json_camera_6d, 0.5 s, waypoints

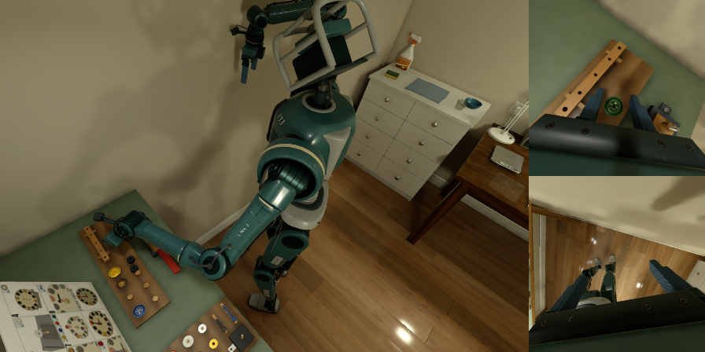R -62 -412 1104, -18 63 75, 29 -70 66, 110. L -541 213 987, -66 33 68, 34 -67 66, 46. Base. Camera 1810, 11 -67 -73
{"right": {"position": [-0.062, -0.412, 1.104], "rotation": [-0.940, -0.337, 0.052, 0.287, -0.698, 0.656], "gripper": 0.110}, "left": {"position": [-0.541, 0.213, 0.987], "rotation": [-0.667, -0.669, -0.327, 0.344, -0.666, 0.661], "gripper": 0.046}, "base": [0.000, 0.000, 0.000]}

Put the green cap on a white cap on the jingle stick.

{"right": {"position": [-0.062, -0.412, 1.104], "rotation": [-0.940, -0.337, 0.052, 0.287, -0.698, 0.656], "gripper": 0.110}, "left": {"position": [-0.535, 0.221, 0.992], "rotation": [-0.671, -0.668, -0.322, 0.344, -0.665, 0.663], "gripper": 0.038}, "base": [0.000, 0.000, 0.000]}
